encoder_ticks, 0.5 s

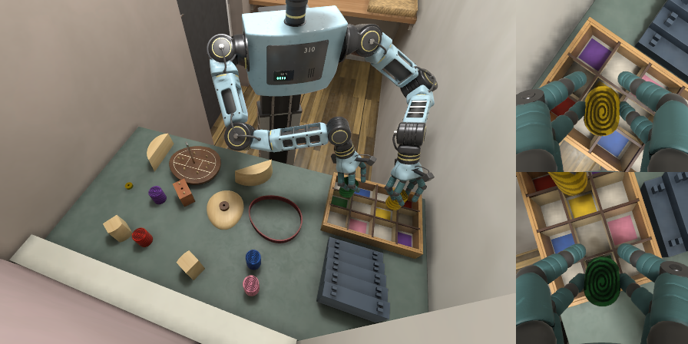R joints 52 0 -71 91 -145 80 -58, 449 161 1019, 35 36 -87, 73 -69 0, 31, tips 19 -24 131, 19 23 131, -19 24 131, -19 -24 131. L joints 25 56 -32 115 -141 79 -43, 525 301 1019, 50 7 -86, 14 -99 0, 31, tips 19 24 131, 19 -23 131, -19 -23 131, -19 24 131. Torso joints 822. Base. Camera 870 -211 1769, -57 5 -82, 13 99 -3
2640,2048,1235,3082,393,2953,1385,31,19,-24,131,19,23,131,-19,24,131,-19,-24,131,2336,2686,1679,3355,446,2948,1561,31,19,24,131,19,-23,131,-19,-23,131,-19,24,131,822,0,0,2048

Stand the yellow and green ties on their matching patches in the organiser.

2558,2055,1171,2972,322,2799,1377,32,19,-24,131,19,23,131,-19,22,130,-19,-22,131,2265,2632,1610,3242,333,2793,1571,31,19,23,132,19,-23,131,-19,-21,130,-19,21,131,822,0,0,2048
